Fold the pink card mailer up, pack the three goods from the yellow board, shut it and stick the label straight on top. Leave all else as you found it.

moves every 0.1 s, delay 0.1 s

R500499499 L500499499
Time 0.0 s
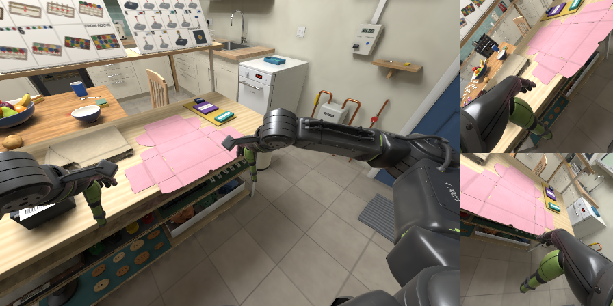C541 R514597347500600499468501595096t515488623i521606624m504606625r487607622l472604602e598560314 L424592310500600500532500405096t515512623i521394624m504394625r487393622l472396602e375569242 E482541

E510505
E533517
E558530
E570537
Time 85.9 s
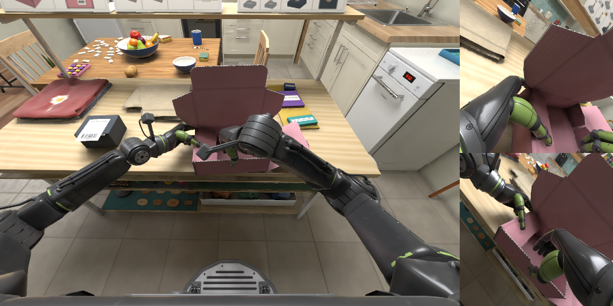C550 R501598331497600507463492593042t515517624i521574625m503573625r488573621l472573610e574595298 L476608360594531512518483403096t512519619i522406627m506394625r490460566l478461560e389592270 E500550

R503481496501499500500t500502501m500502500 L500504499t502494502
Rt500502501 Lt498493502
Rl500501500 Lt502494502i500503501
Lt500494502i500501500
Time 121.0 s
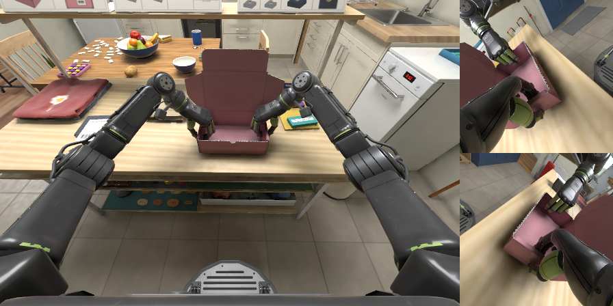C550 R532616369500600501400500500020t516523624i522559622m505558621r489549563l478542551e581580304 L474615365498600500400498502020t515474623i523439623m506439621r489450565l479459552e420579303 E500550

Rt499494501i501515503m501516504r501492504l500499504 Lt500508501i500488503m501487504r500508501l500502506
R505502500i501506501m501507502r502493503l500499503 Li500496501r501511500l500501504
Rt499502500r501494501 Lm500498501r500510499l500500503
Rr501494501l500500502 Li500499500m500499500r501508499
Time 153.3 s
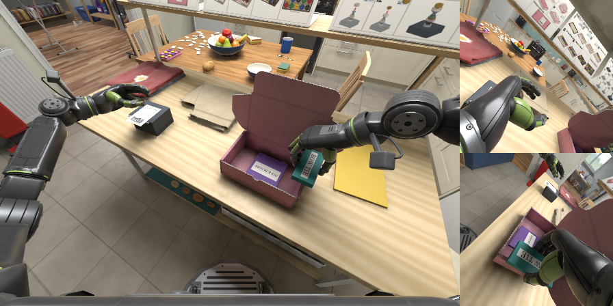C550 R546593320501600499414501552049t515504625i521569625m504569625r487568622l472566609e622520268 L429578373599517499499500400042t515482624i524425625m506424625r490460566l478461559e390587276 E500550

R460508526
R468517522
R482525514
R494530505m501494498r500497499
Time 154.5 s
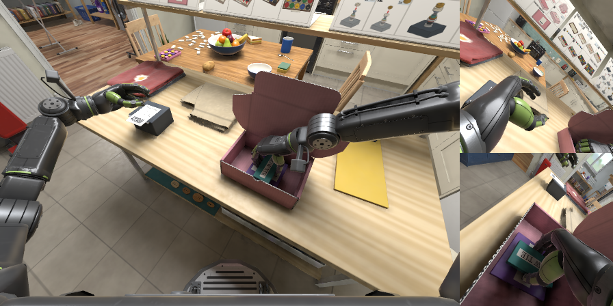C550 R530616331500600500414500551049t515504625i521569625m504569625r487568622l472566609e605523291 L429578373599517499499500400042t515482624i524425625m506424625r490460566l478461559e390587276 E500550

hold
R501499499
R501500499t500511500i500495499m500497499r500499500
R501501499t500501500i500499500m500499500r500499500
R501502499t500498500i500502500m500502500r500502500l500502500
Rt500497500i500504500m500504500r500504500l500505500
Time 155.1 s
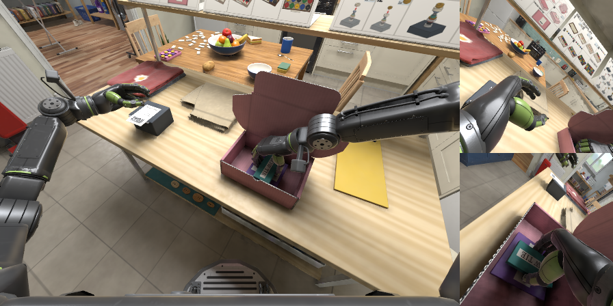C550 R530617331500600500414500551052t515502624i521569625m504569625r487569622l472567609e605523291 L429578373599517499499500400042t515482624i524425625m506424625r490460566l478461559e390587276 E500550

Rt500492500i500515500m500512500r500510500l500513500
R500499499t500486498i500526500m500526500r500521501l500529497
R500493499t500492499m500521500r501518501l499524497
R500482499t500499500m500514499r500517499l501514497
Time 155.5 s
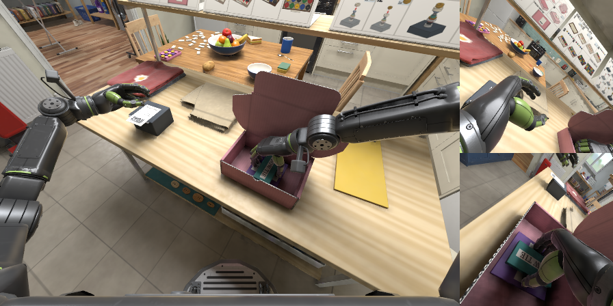C550 R530617331500600500414500551083t515491624i521591626m504589626r487585623l471590609e605523291 L429578373599517499499500400042t515482624i524425625m506424625r490460566l478461559e390587276 E500550

R501468499t500506501m500504500l501504498
R501453498t500506501m500502500r500505499
R506451492
R519463481l500500501
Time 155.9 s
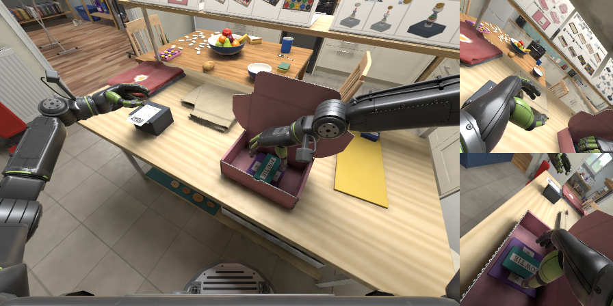C550 R530601331500600500414500551086t515496625i521597625m504597625r487597622l472598606e610517283 L429578373599517499499500400042t515482624i524425625m506424625r490460566l478461559e390587276 E500550

R534478471l500500501
R548490465500501500500
R554497464500502500500
R554500464
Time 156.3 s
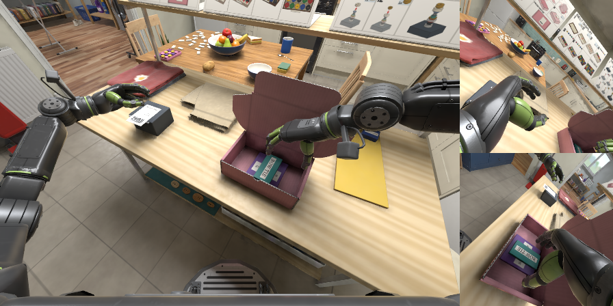C550 R546593319500600501415499552085t515497625i521597625m504597625r488597622l472597606e628526260 L429578373599517499499500400042t515482624i524425625m506424625r490460566l478461559e390587276 E500550

R552500466499502499500
R547501470499503499500
R544502473499504499500
R546502476499507499500
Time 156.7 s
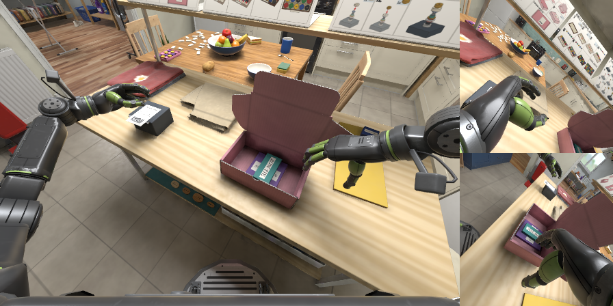C550 R567593306499600501417499555085t515497625i521597625m504597625r488597622l472597606e635561235 L429578373599517499499500400042t515482624i524425625m506424625r490460566l478461559e390587276 E500550

R556503478499514499500
R561505486499521499500
R556505505498528499500
R549503525498532499500e501496497
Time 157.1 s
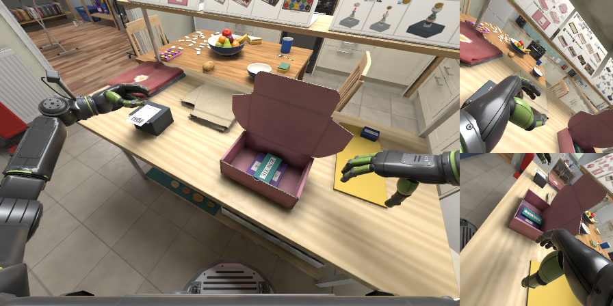C550 R590594300499600501432498573085t515497625i521597625m504597625r488597622l472597606e627584222 L429578374599517499499501400042t515482624i524425625m506424625r490460566l478461559e390587277 E500550

R546503536499533499500e508485505
R542503541499532499500
R536502547500531500500
R530501552501530499500
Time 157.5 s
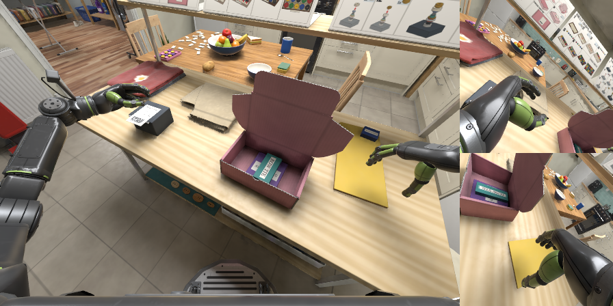C550 R608596315499600499472500596085t515497625i521597625m504597625r488597622l472597606e631576227 L429578373599517499499500400042t515482624i524425625m506424625r490460566l478461559e390587276 E500550

R528502553501530499500
R528502553501529499500
R527502551501528499500
R527501549501528499500e490418550
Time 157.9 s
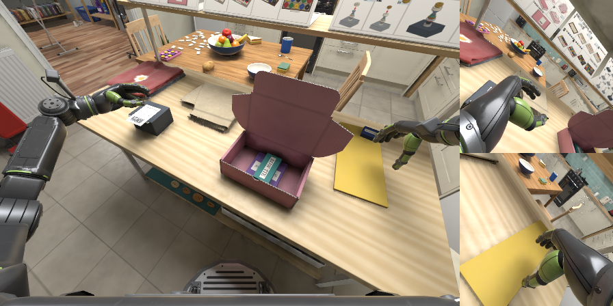C550 R619597338499600499514501599085t515497625i521597625m504597625r488597622l472597606e635546242 L429578373599517499499500400042t515482624i524425625m506424625r490460566l478461559e390587276 E500550

R527501550501528499500e479438559
R526503553501528500500
R527502554501529499500
R524501549502526499500
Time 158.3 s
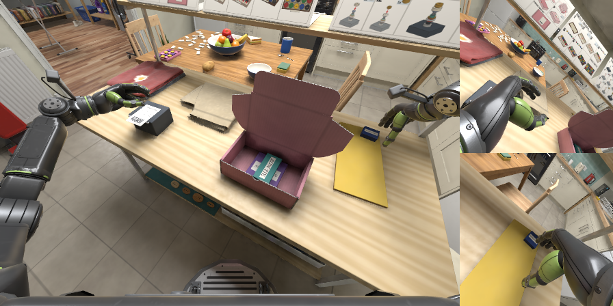C550 R631599359499600498553502585085t515497625i521597625m504597625r488597622l472597606e624526269 L429578373599517499499500400042t515482624i524425625m506424625r490460566l478461559e390587276 E500550

R513500530502516499500
hold
hold
hold
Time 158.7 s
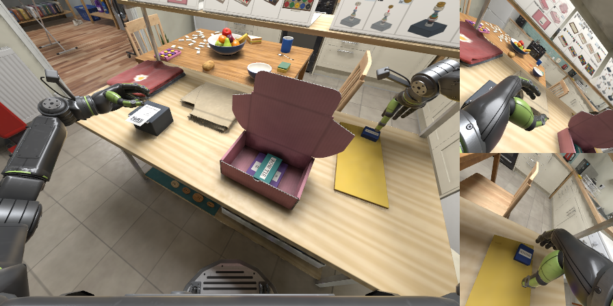C550 R636599369500600500568501573085t515497625i521597625m504597625r488597622l472597606e618526277 L429578373599517499499500400042t515482624i524425625m506424625r490460566l478461559e390587275 E500550

R505508508500498500500r500501500
R509517516500496500500
R510520518500496500500
R509519515500496500500e483508523
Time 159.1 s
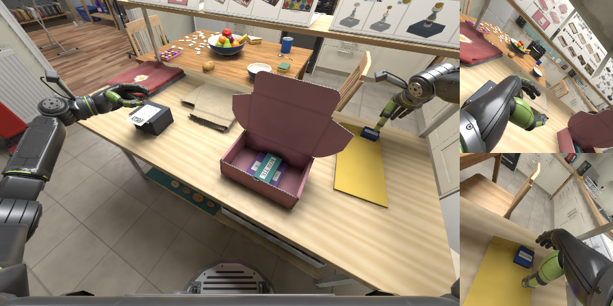C550 R639604374499600499565501576085t515497625i521597625m504597625r488598622l472597606e616532283 L429578373599517499499500400042t515482624i524425625m506424625r490460566l478461559e390587276 E500550

R506517510e477499525
R501516504e476494522
R499516499e472492522
R500509498501500499500e474492520
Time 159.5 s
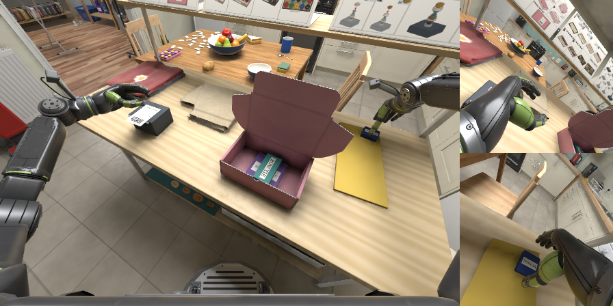C550 R640613377499600499563501578085t515497625i521597625m504597625r488598622l472597606e605530293 L429578373599517499499500400042t515482624i524425625m506424625r490460566l478461559e390587275 E500550

R501502499e484496511
Re494500505
hold
hold
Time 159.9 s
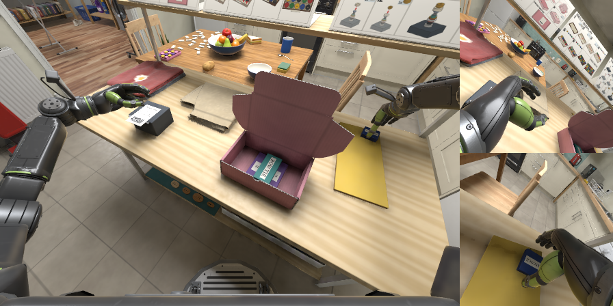C550 R641614377500600500563500578085t515497625i521597625m504597625r488598622l472597606e601528296 L429578373599517499499500400042t515482624i524425625m506424625r490460566l478461559e390587275 E500550

hold
hold
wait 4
R500500499 L500501499
R500506499e500509501 L500506499e501507501
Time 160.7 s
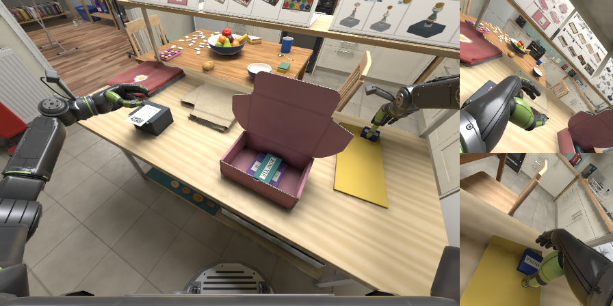C550 R641614377500600500563500578085t515497625i521597625m504597625r488598622l472597606e601529296 L429578373599517499499500400042t515482624i524425625m506424625r490460566l478461559e390587276 E500550

R500512499e500515500 L500512499e501513501
R500513498e500515500 L500512499e500514501
R500505499 L500505499e500508501
hold
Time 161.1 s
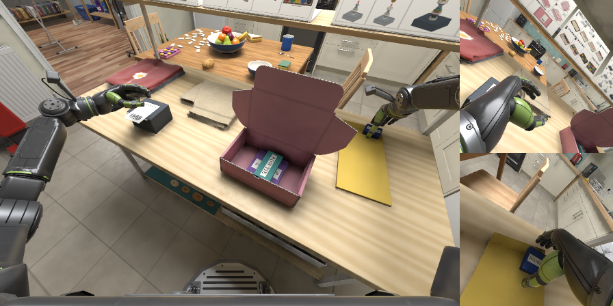C550 R641614377500600500563500578085t515497625i521597625m504597625r488598622l472597606e601529296 L429578373599517499499500400042t515482624i524425625m506424625r490460566l478461559e390587276 E500550

hold
hold
hold
Rt500503500i500496500m500496500r500497500l500506497
Rt500511500i500487500m500488500r500488500l500500501
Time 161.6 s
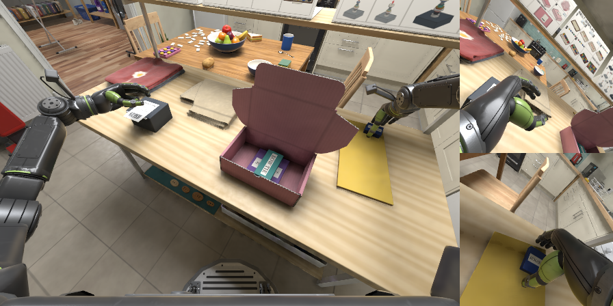C550 R641614378500600500563500578085t515497625i521597625m504597625r488598622l472598606e601528296 L429578373599517499499500400042t515482624i524425625m506424625r490460566l478461559e390587276 E500550

Rt500511500m500488500
Rt500510500i500488500m500488500r500489500l500493503
Rt500510500i500488500m500488500r500488500l500489503
Rt500510500i500488500m500488500r500488500l500487502
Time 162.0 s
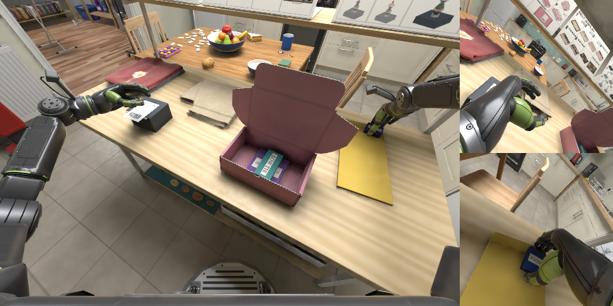C550 R641614377500600500563500578058t515509625i521581625m504582625r488584622l473593608e601528296 L429578373599517499499500400042t515482624i524425625m506424625r490460566l478461559e390587276 E500550

Rt500504500i500495500m500490500r500489500l500489500
Rt500505500i500499500m500501500r500499500l500490499
Rt500515498i500496499m500501499r500499500
Rt500523497i500493499m500499499r500498499
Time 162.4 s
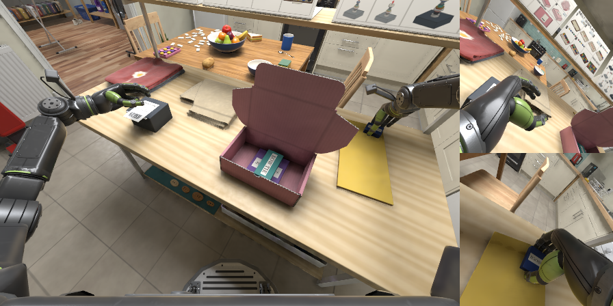C550 R641614378500600500563500578052t516510625i521577626m504577626r487576622l473577609e601528296 L429578373599517499499500400042t515482624i524425625m506424625r490460566l478461559e390587276 E500550

Rt500520497i500491498m500496498r500497499
Rt500521497i500486498m500492499l500496500
Rt499521497
hold
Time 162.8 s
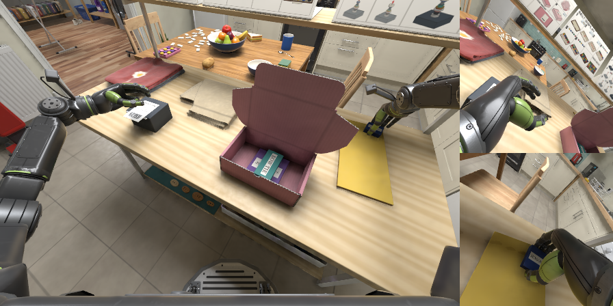C550 R641614377500600500563500578049t516513625i521577625m504577626r487577622l473573609e601528296 L429578373599517499499500400042t515482624i524425625m506424625r490460566l478461559e390587276 E500550

Rm500493498
hold
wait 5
R499493499
R499485499e504494495
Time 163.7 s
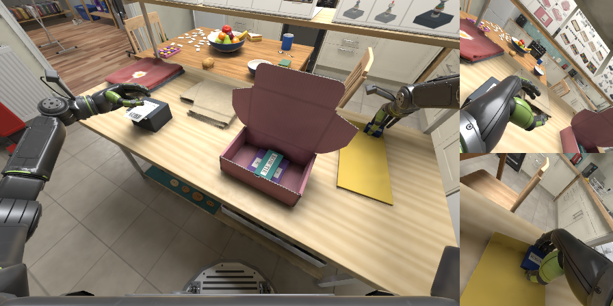C550 R641614377500600500563500578049t516512625i521576626m504577625r487577622l473572609e601528295 L429578373599517499499500400042t515482624i524425625m506424625r490460566l478461559e390587276 E500550

R500473499e508489490
R500465496e510485485
R493465483500496500500e515474473
R483472464500490500500e522466457
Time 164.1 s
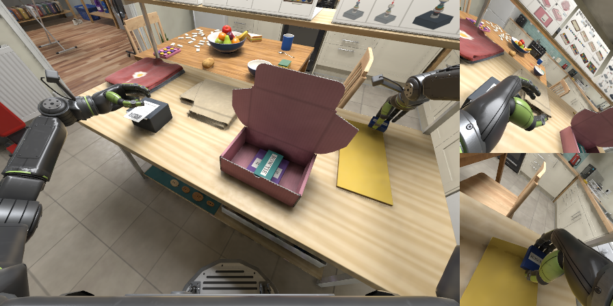C550 R640602376500600500563500578049t516512625i521576626m504577625r487577622l473572609e606520288 L429578373599517499499500400042t515482624i524425625m506424625r490460566l478461559e390587275 E500550

R475481452500483500500e528470446
R471489445500477500500e529479440
R471493444500474500500e527488439
R471495444499473500500e526498438
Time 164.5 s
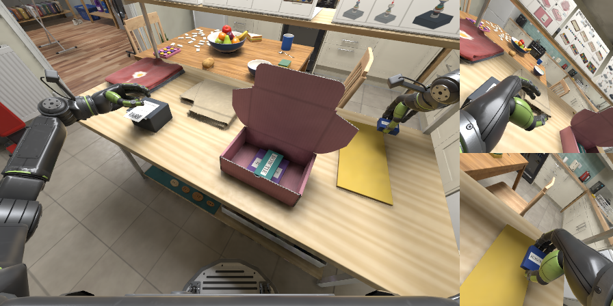C550 R630595356501600501539499592049t516512625i521576626m504577625r487577622l473572609e617509263 L429578373599517499499501400042t515482624i524425625m506424625r490460566l478461559e390587276 E500550

R471495445499474500500e525508438
R471495447499475501500e522515440
R472495449499476501500e516516444
R472495449499476500500e509514448
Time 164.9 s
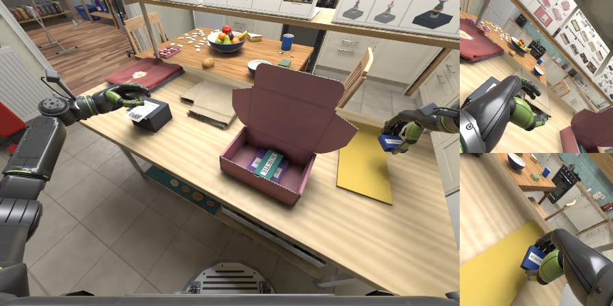C550 R618593334500600501503499600049t516512625i521576626m504577625r487577622l473572609e626513238 L429578373599517499499500400042t515482624i524425625m506424625r490460566l478461559e390587276 E500550

R471496448499475500500e504513451
R469496449499473500500e501513454
R465495452499471500500t498521497i499488498e499514461
R460496457498469500500e501517470
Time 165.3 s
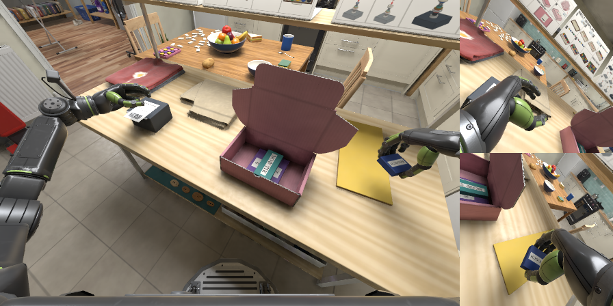C550 R605591313501600502466499594049t516512625i521576626m504577625r487577622l473572609e627518218 L429578374599517499499500400042t515482624i524425625m506424625r490460566l478461559e390587277 E500550

R456497465498468500500e503516485
R453497477499470501500
R450497492499473501500
R447496508499478500500
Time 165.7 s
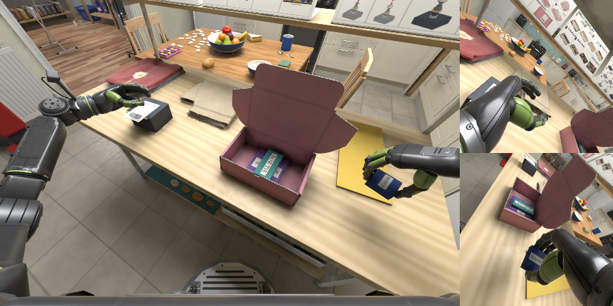C550 R586589300500600501428499570049t514512625i520576625m504577625r487577622l473572609e630526218 L429578374599517499499501400042t515482624i524425625m506424625r490460566l478461559e390587277 E500550

R449497517499483500500
R459498519499491501500 L500500500
R469498519t500522497
R469498521501500501500e494576557
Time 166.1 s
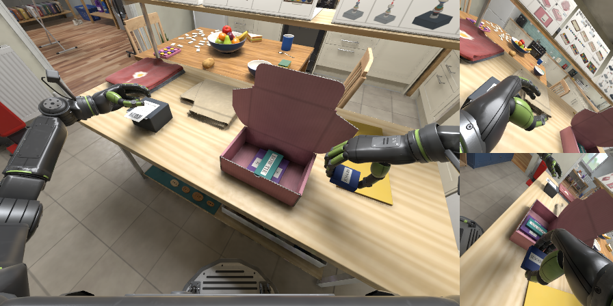C550 R567589307500600500415501553049t514512625i520576625m504577625r487577622l473572609e635552241 L429578373599517499499500400042t515482624i524425625m506424625r490460566l478461559e390587276 E500550

R464498524e481561564
R459498525500499500500
R458499526500498500500
R458498525
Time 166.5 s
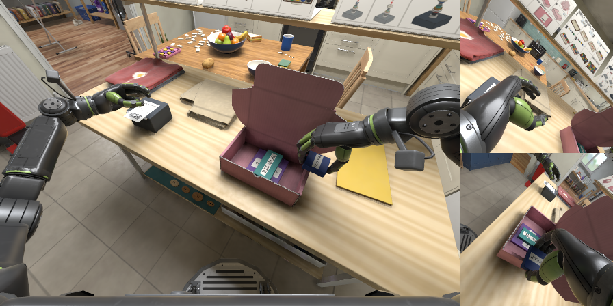C550 R551589317500600500415500553049t514512625i520576625m504577625r487577622l473572609e624573268 L429578373599517499499500400042t515482624i524425625m506424625r490460566l478461559e390587276 E500550

R459498525
R463504524501499500500
R468513522
R478524516
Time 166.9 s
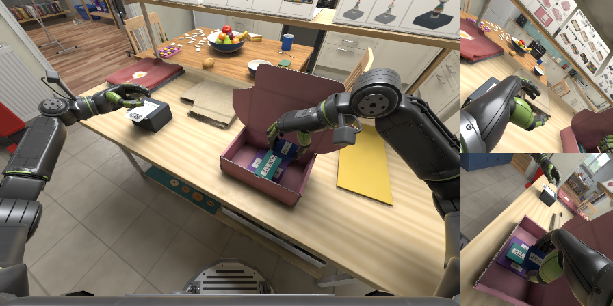C550 R534590328500600500414500551049t514512625i520576625m504577625r487577622l473572609e611578285 L429578373599517499499500400042t515482624i524425625m506424625r490460566l478461559e390587276 E500550

R491535507
R499535500
R502526498
R502515499
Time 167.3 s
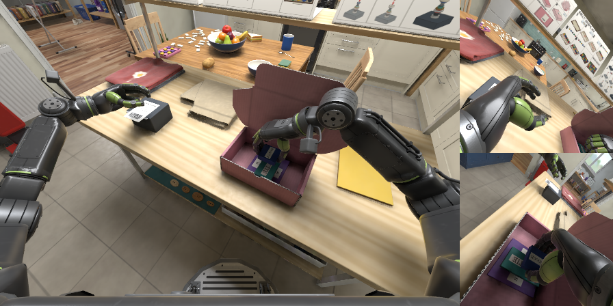C550 R529604331500600500414500551049t514512625i520576625m504577625r487577622l473572609e609585283 L429578373599517499499500400042t515482624i524425625m506424625r490460566l478461559e390587276 E500550

hold
Rt501522497r501498500
R500499499
hold
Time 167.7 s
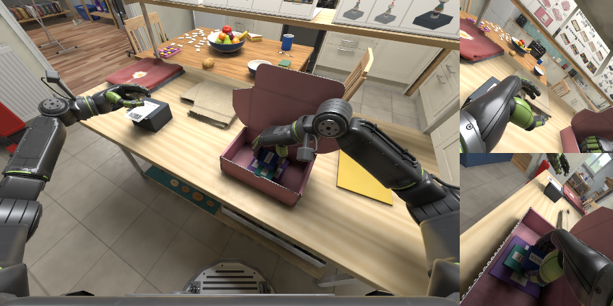C550 R530606331500600501414500551049t515512625i520576625m504577625r488577622l473572609e610585282 L429578373599517499499500400042t515482624i524425625m506424625r490460566l478461559e390587276 E500550

R500500499
R501501499
R501501499
hold
hold
